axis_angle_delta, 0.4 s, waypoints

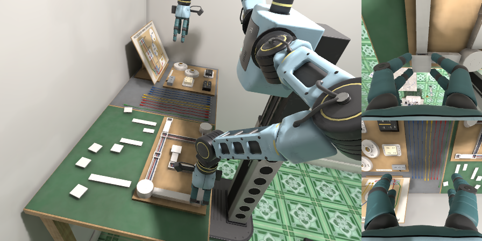R 390 -264 361, 0 0 -100, 0 100 0, 112, tips 19 -66 131, 19 66 131, -19 66 131, -19 -66 131. L 200 380 65, 0 0 -100, 0 -100 0, 35, tips 19 25 130, 19 -26 131, -19 -26 131, -19 25 131. Base. Camera 261 776 658, 6 -79 -62, -98 -15 10

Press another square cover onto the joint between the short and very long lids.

right position: 0.0 0.0 0.0
left position: -0.2 0.0 -0.3; rotation: -0.16 0.32 -0.93 1.0; gripper: 2.0; thumb: 0.0 -0.9 -0.2; index: 0.0 1.4 -0.4; middle: 0.0 1.4 -0.4; ring: 0.0 -1.4 -0.4
base: 0.0 0.0 0.0
